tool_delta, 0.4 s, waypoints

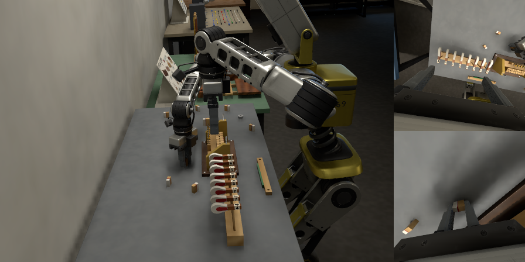R -84 722 1239, 0 100 0, 58 0 81, 24. L 20 419 930, 0 100 0, 1 0 100, 110. Base. Camera 1522, -3 43 90, 100 6 0

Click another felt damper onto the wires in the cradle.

R500501466500500501488 L500500500499500500500 B499500500
